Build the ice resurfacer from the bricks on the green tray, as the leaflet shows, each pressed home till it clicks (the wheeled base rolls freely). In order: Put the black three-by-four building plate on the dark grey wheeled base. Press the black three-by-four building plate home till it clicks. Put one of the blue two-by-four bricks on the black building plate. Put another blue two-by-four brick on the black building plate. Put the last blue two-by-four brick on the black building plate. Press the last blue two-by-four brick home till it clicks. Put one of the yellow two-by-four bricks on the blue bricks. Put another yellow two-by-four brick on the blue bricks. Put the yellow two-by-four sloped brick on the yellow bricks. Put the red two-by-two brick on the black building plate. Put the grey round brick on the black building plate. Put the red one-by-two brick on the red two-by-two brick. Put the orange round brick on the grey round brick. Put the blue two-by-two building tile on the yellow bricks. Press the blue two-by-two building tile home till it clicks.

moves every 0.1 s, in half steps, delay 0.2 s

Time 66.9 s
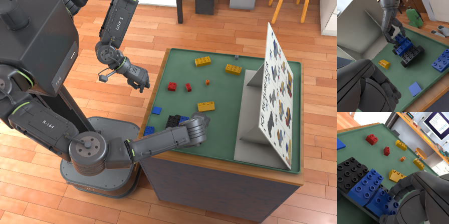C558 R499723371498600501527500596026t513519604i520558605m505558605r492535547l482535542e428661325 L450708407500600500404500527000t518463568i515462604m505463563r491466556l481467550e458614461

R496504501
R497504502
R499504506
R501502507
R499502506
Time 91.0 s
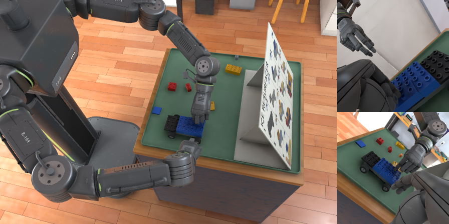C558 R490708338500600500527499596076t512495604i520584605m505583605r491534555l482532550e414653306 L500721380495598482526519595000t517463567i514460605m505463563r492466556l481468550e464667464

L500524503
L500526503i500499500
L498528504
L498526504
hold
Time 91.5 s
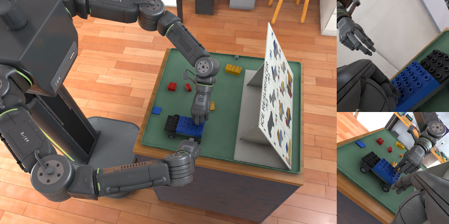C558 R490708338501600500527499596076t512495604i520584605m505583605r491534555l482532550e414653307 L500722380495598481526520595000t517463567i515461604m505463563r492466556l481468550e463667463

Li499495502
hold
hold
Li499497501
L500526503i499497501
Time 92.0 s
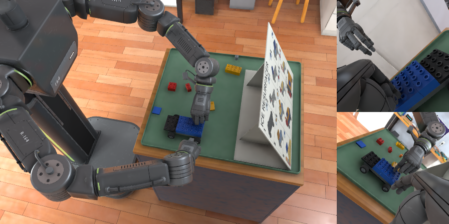C558 R490708338501600500527499596076t512495604i520584605m505583605r491534555l482532550e414654307 L500722380495598481526520595000t517463568i515461604m505463563r492466556l481468550e463667463

Li499496501
L498514504502500499500
L497498502500500500500
L497490502i500497501
L497482500
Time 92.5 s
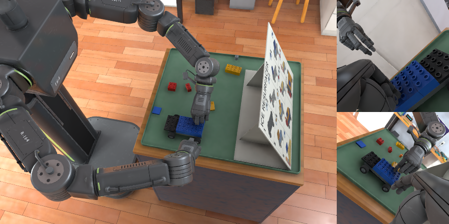C558 R490708338501600500527499596076t512495604i520584605m505583605r491534555l482532550e414654307 L500722380495598481526520595000t517463568i515461604m505463563r492466556l481468550e463667463

L496468501i499496501
L495454504i499497501
L496446518i500499500
L502442534e506466533
L504452550
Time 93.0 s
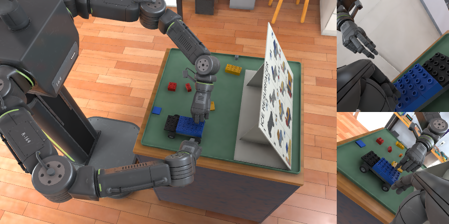C558 R490708338500600500527499596076t512495604i520584605m505583605r491534555l482532550e413653306 L500717380495598481526520595000t517463568i514459605m505463563r492466556l481468550e464664466

L506468559
L503486556
L503498546
L502502532
hold
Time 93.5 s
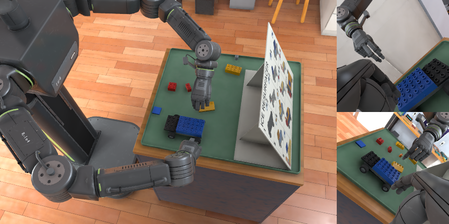C558 R490708338500600500527499596076t512495604i520584605m505583605r491534555l482532550e414653306 L501710389495598481526520595000t517463568i515459604m505463563r492466556l481468550e465660475

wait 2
L497500502
hold
Li500502500
Lt500499504i499497501m500500501
Lt499504521i499482504m500498515
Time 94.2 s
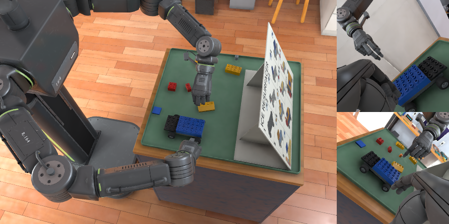C558 R490708338500600500527499596076t512495604i520584605m505583605r491534555l482532550e414653306 L502710392495598481526520595000t517463568i515459604m505463563r492466556l481468550e464660477

Lt497523535i501465503m499485532
Lt496543530i504460499m500458538
Lt497540515i505474498m500455527l501499500
Lt498527501i505482496m502467509
Lm501482500
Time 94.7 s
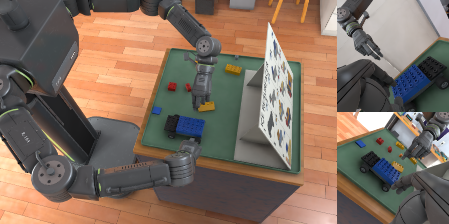C558 R490708338500600500527499596076t512495604i520584605m505583605r491534555l482532550e414653306 L502711392495598481526520595050t514493605i516423608m504437602r492466556l481468550e464660477

hold
hold
L500492523502496499500t500499501i500502501m500502500
L503486549504492499500t500493501i500507501m500508500
L508480581506486498500t500488501i500512501m500512500e489476567
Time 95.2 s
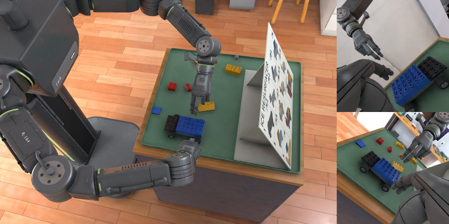C558 R490708338500600500527499596076t512495604i520584605m505583605r491534555l482532550e414653306 L502711392495598481526520595081t512510603i520411604m505410605r492466556l482467550e464660477

L509478605507482499500t500488501i500512500m500512500e483474582
L513480623509480498500i500511500m500512500e477472590
L513484633510478500500t500496499i500509500m500510500e469476593
L514490637510478500500t500497498i500505500m500505500e464480590
L514496637510476500500t500496500i500499500m500501500e462482584
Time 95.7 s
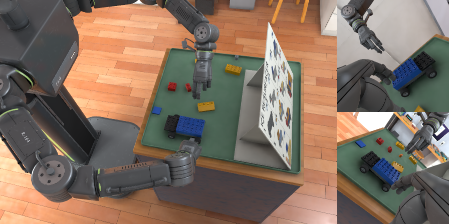C558 R490708338500600500527499596076t512495604i520584605m505583605r491534555l482532550e414653306 L504707410498599485516515598056t512496606i520428605m505428605r492466556l482467550e461655494

L514504637510476500500t501492500i500505500m500506499r500500499l500500499
L514510637510476500500t500499500i500502500m500501500r500500499l500501500
L514522637511478501500t500500499i500500499l500501500
L513534633511478501500t500499500i500499500r500500501l500500501
L511548621511478501500t500498500
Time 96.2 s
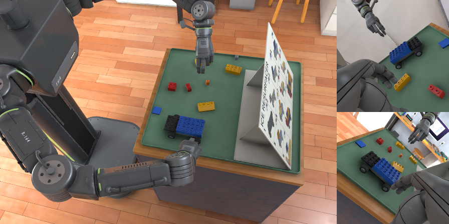C558 R490708338500600500527499596076t512495604i520584605m505583605r491534555l482532550e414653306 L508707438500600491499509600045t513491605i520433605m505433605r492466555l482468550e452653511

L509562605511478501500e472514529
L508570578510482500500e484514515
L505572552508484501500l501500499
L501560527
L499548511
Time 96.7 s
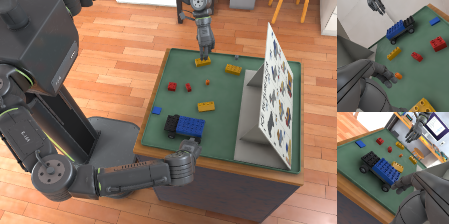C558 R490708338500600500527500596076t512495604i520584605m505583605r491534555l482532550e414653307 L511719459500600498485502599045t513490605i520432606m505432605r492466556l482467551e447656517

L498528504
L498514501502498499500
hold
hold
hold
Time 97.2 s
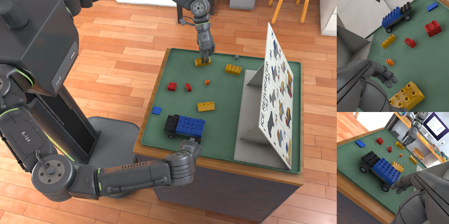C558 R490708338500600500527500596076t512495604i520584605m505583605r491534555l482532550e414653307 L511726462500600500481500598045t513489605i520432606m505432605r492466556l482467550e447658517

hold
hold
L498498497
hold
hold
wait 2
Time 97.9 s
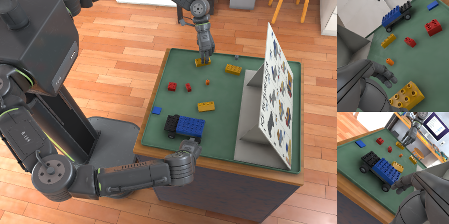C558 R490708338500600500527500596076t512495604i520584605m505583605r491534555l482532550e414653307 L511727462500600500481500598045t513489605i520432606m505432605r492466556l482467550e447658517

L499512498
L500524500t500497500i500503500m500503500
L498532501t500495500i500505500m500505500
L498530501i500505500m500505500
L497522500t500495500i500506500m500505500
L499512498t500496500i500506500m500505500
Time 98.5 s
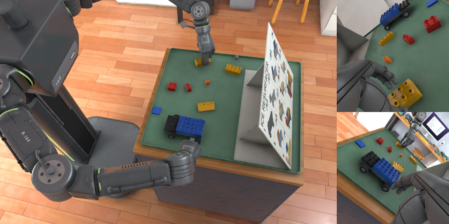C558 R490708338500600500527500596076t512495604i520584605m505583605r491534555l482532550e414653307 L511731462500600500481500598037t513486605i520436606m505436605r492466556l482467550e447660515

Lt500496500i500506500m500505500
Lt500496500m500505500
Lt500499500i500502500m500501500
Lt500492498i499505498m500503498r500500499
Lt501485496i499508497m500506497r500500497l500500498
Lt501481495i499510497m500508497
L497494500l501500498
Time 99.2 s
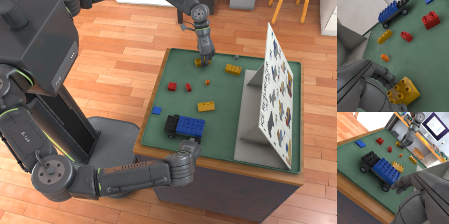C558 R490708338500600500527500596076t512495604i520584605m505583605r491534555l482532550e414653307 L512733461500600500481500598028t513482605i520442605m505441605r492466555l482467550e448661515

L497490500r500500498l501500498
L497482500r500500498
L497474500r500500498l500500498
L497466500
L497460500r500500498l500500498
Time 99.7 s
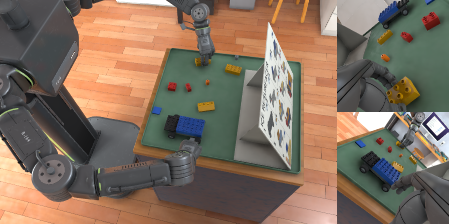C558 R490708338500600500527500596076t512495604i520584605m505583605r491534555l482532550e414653307 L511731462500600500481500598027t512481604i520442605m506442605r492466552l483467547e447660516

L497462500
L497468500e500482503
Lt503482495r500499498l500499499
L499488498
hold
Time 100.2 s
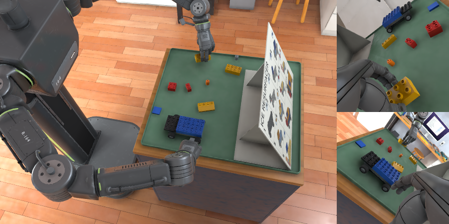C558 R490708338500600500527500596076t512495604i520584605m505583605r491534555l482532550e414653307 L511725462500600500481500598027t512481604i520442605m506442605r492467550l482467544e447657517

hold
hold
L493486478500504500500m499508498r500499499l500499499
L487472451500508500500
L480460419500514500500
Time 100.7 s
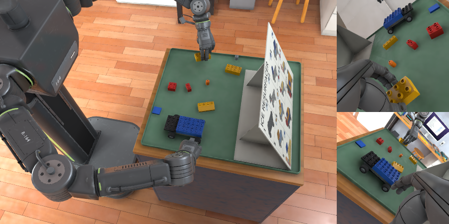C558 R490708338500600500527500596076t512495604i520584605m505583605r491534555l482532550e414653307 L511723461500600500481500598027t513481604i520442605m505442605r492466548l482466543e447657517

L474454393500518500500
L469454374500520500500t501483495r499499499e540484451
L466456364500522500500e544480443
L464464358500524500500e550482428
L464470355500524500500e550488418
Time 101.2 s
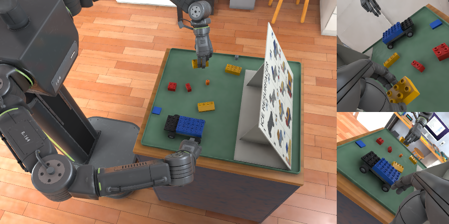C558 R490708338500600500527500596076t512495604i520584605m505583605r491534555l482532550e414653307 L507715440500600500493500600027t513481604i520442605m505442605r491464547l482465543e452654510

L463476353500524500500e549494408
L463480353498524501500e546500400
L463488353498524501500e543502393
L463492353497522500500e538504386
L464502358499522498500
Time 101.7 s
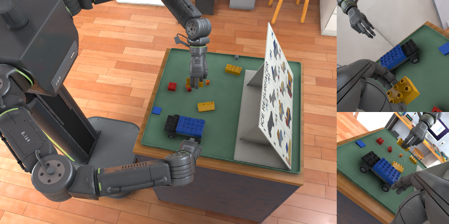C558 R490708338500600500527500596076t512495604i520584605m505583605r491534555l482532550e414653307 L499711411499600500510500600027t513481604i520442605m505442605r491464547l482465543e462652492

L466506364499522498500
L470518381499520498500
L476526405500516500500
L483532440
L489534470499506498500
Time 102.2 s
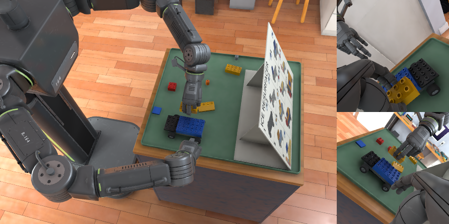C558 R490708338500600500527499596076t512495604i520584605m505583605r491534555l482532550e414653306 L493713385499600501524500597027t513481604i520442605m505442605r491464547l482465543e466655470

hold
L497512500
hold
hold
hold
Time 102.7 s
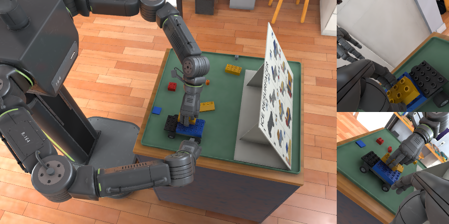C558 R490708338500600500527499596076t512495604i520584605m505583605r491534555l482532550e414653306 L492718381500600500527500596027t513481604i520442605m505442605r491464547l482465543e465658466

hold
hold
L498498504
hold
L498500504t500483496m500508497
Le500494497
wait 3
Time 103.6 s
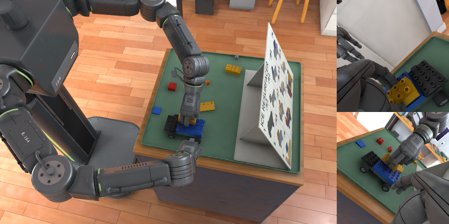C558 R490708338500600500527499596076t512495604i520584605m505583605r491534555l482532550e414653306 L492718381500600500527500596027t512482604i520443605m505442605r491464547l482465543e465657466

L497498502
L497500502500498500500
L496502501
L496504498498496501500
L496506498
L497506502
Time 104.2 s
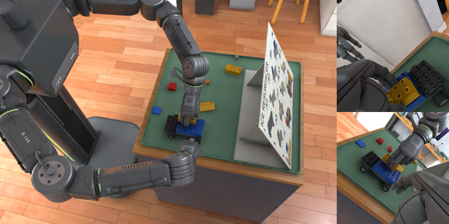C558 R490708338500600500527499596076t512495604i520584605m505583605r491534555l482532550e414653306 L492718381500600500526500597027t512482604i520443605m505442605r491464547l482465543e465657466

L498504507t502482495
L499502508
L499502506
L498500501
L498500501
